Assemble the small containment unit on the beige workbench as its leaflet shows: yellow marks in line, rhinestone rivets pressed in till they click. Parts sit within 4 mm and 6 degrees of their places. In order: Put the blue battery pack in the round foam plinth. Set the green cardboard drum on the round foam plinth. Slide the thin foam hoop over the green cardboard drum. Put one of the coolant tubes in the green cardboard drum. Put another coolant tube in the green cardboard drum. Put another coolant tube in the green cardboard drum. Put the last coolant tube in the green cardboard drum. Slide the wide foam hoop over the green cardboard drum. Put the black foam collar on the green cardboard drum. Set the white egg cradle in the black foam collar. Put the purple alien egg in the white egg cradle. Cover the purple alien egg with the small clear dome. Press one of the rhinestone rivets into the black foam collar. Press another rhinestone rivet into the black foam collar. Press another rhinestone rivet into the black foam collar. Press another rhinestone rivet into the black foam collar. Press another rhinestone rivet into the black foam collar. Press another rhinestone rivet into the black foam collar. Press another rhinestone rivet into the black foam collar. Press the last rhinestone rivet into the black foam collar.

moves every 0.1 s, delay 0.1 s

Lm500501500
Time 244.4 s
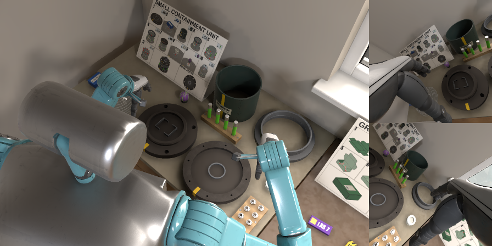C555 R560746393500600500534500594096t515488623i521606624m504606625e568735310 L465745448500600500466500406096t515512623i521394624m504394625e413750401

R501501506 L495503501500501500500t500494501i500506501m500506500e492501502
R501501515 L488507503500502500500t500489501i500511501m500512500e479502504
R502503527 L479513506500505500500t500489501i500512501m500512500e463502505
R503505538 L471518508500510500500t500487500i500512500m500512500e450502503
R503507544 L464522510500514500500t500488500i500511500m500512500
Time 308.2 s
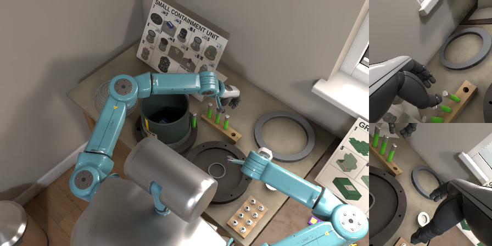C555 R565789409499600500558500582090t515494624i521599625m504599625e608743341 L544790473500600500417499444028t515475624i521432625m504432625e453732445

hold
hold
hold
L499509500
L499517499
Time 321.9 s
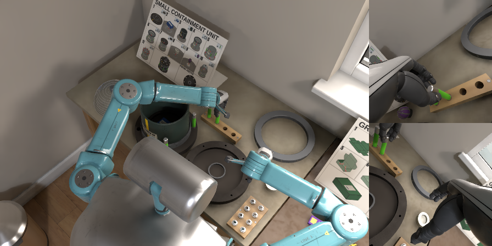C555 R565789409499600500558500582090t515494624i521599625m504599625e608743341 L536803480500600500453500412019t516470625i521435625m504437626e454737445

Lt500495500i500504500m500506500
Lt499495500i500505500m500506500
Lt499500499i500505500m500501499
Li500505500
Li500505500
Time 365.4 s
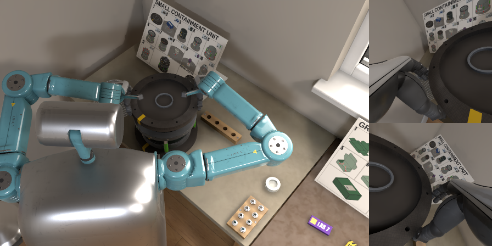C555 R515777477493600501496499600080t515499624i521594625m504594625e569744401 L450777470518598504518501402079t510500624i519405625m504407625e373728445

L503505499
R496502499
R496501499 Lt505498501i502503501
Lt505495501i502504501m500501500
Li502505500
R498501499t505498501i502502501m500504500 L502500500
R501501500t505496501i502504501m500505500 L499501499t505500501i502501500m500498500
R504501500t505495500i502504501 L496500499t505504500i502497500m500495500
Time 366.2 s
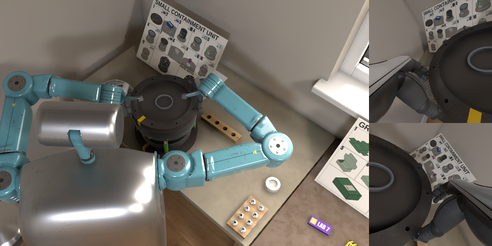C555 R515778477493600501496499600081t515499624i521595625m504595625e569745400 L450778470518598504518501402077t510499624i519406625m504407625e373729446

R507501501t504496500i502503500 L493500499t504507500i502495500m500493500
R509501501i499501500 L492500499t503507499
R508500501t497499500 L492500498
R507497501t495501500i498500500 L492497499t501501500
R506490501 L492488499e491492497
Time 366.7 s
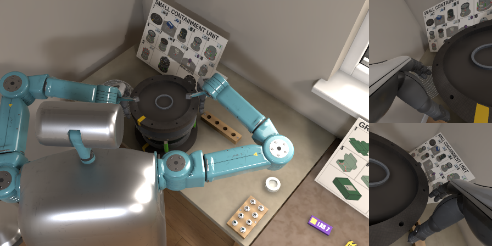C555 R518779477492600500495499600091t519493625i522599626m504599625e570745397 L447778469518598504517501401090t515506624i521401625m504401625e368729445

R507486502t498502500i499497500m500496500 L487480499e486485494
R508487506t499507500i499491500m500490500 L476477499500500501500
R508494512t500510499i500490499m500490500 L463479499499500503500
R507507519500499499500t500509499i500497499m500495500 L452484500498500504500
R507520524t500501499i500497499m500497500 L446489500499500504500
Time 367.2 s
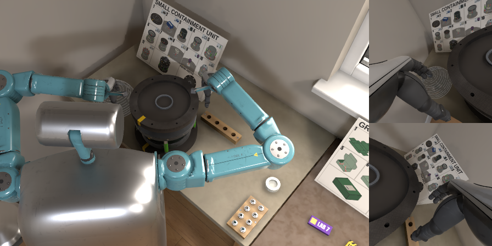C555 R522774481492600501495499600072t515502625i521590626m504590625e569744400 L434768469516599504517501401090t515506625i521401625m504400625e355723441

R506531527500500498500t499500500i500498500m500499500 L444494500499500504500
R505537528t500501500i500498500 L443497500499500505500e453502476
R504538528501500498500t500502500 L443501500498500505500e455504473
R504533525 L443503500498500505500e456507470
R504523521501500499500 L444504501499500505500e460510469
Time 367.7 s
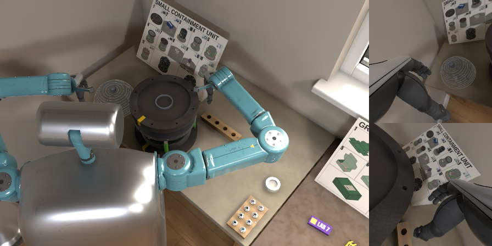C555 R525791495495600500494499600069t515505624i521588625m504589625e567747409 L404767470509600502517500401090t515506625i521401625m504400625e330726428

R503514515500500499500 L444505501499499505500e464511468
R501507508 L446506500498499504500e468512467
L452505500499500503500e473511468
L462503500500500503500
L475502500
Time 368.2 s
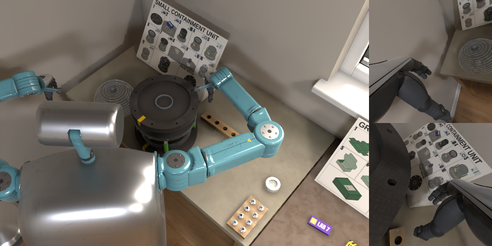C555 R526796500496600500494499600068t515505624i521588625m504589625e566748412 L376769470502600500517500401090t515506625i521401625m504400625e313732412

L488500501
hold
L500500500
hold
hold
R500501500 L500501500
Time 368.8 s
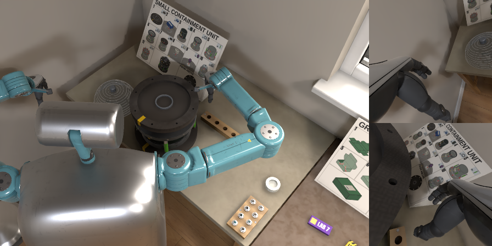C555 R526796500496600500494499600068t515505624i521588625m504589625e566748412 L372769471501600500517500401090t515506625i521401625m504400625e312732410

Re500494500 Le501497498
Re499489499 L500501500e501492497
Re498486499 Le501489496
Re498486500 Le501489496
Re498487500 Le501489496
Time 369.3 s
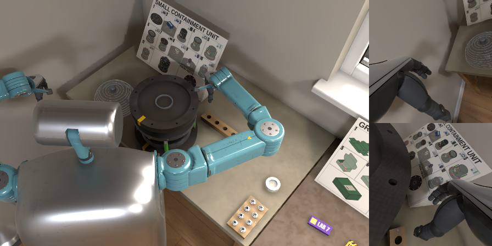C555 R527796500496600500494499600068t515505624i521588625m504589625e565744412 L372769470501600500517500401090t515506625i521401625m504400625e312730409

Re497487500 Le501489497
R500499500e497486500 L500499500e502489496
Re498488500 Le502491497
R500500500 L500500500
hold
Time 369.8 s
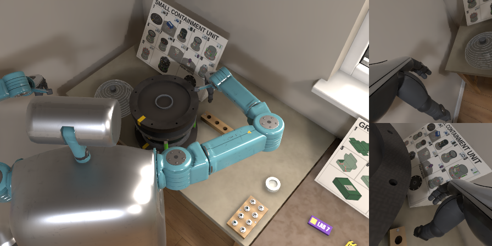C555 R526796500496600500494500600068t515505624i521588625m504589625e564737412 L372770470501600500517500402090t515506625i521401625m504400625e313724407

hold
hold
hold
hold
hold
B501502496
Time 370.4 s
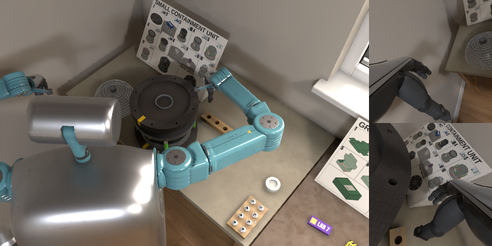C555 R526796500496600500494499600068t515505624i521588625m504589625e564737412 L372769470501600500517500401090t515506625i521401625m504400625e313724407

B503506488
B505510478
B507515469
B509519460
B511523452
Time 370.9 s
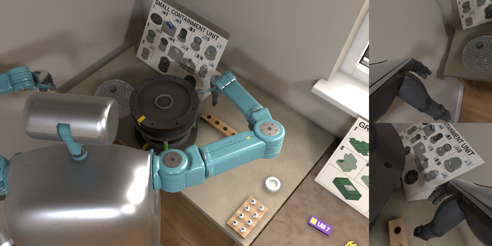C555 R534796494496600501503499600068t515505624i521588625m504589625e563737402 L377769479501600500508500400090t515506625i521401625m504400625e312724421

B513526445
B515529438
B516531432
B518533428
B519535425
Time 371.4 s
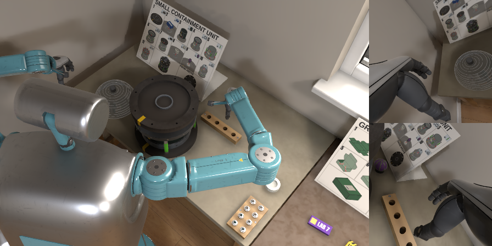C555 R549796474496600502527499596068t515505624i521588625m504589625e555737379 L393769497501600500484500401090t515506625i521401625m504400625e316724457

B519536422
B520537420
B520537419
B520537420
B519536423
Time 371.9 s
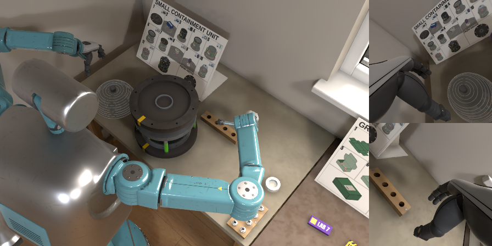C555 R561796446497600503555499584068t515505624i521588625m504589625e538737353 L419769515501600500455500411090t515506625i521401625m504400625e334724500

B518534426
B517532430
B516530435
B514528441
B512524448
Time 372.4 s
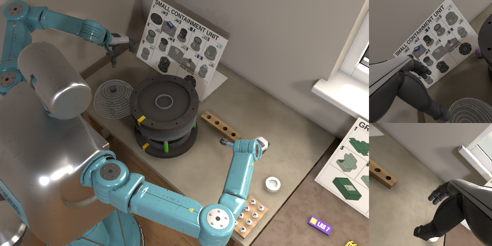C555 R564796420498600503575499567068t515505624i521588625m504589625e518737336 L444769523501600500433500425090t515506625i521401625m504400625e358724530

B510521456
B508517464
B506513472
B504508482
B502504491
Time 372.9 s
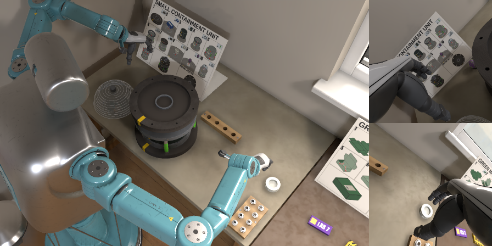C555 R563796408498600504582499557068t515505624i521588625m504589625e507737330 L457769524501600500425500434090t515506625i521401625m504400625e371724541

hold
hold
R507501502
R516504504
R524509507499500500500
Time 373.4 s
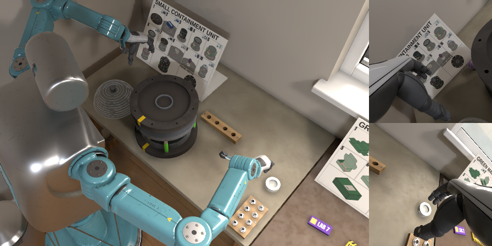C555 R566797407498600504583499556068t515505624i521588625m504589625e507738331 L458769524501600500424500435090t515506625i521401625m504400625e373724543

R530514508
R533521509499500499500
R533527509498501498500
R528531508
R521531506
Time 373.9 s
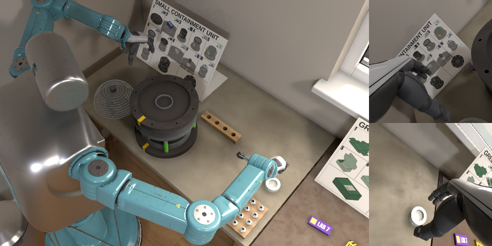C555 R580806411499600501583500556068t515505624i521588625m504589625e512742343 L458769524501600500424500435090t515506625i521401625m504400625e373724543

R513527503499500499500
R507521501
R502511500
R500504500
hold
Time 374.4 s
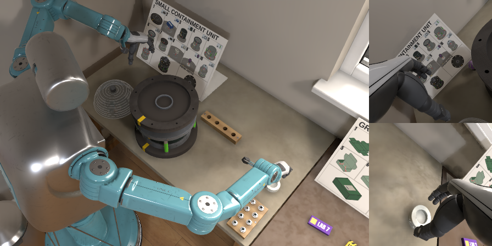C555 R585817412500600500583500556068t515505624i521588625m504589625e514748352 L458769524501600500424500435090t515506625i521401625m504400625e373724543

hold
hold
R500507499
R500515498
R500518499500500499500
R500516500e500504505
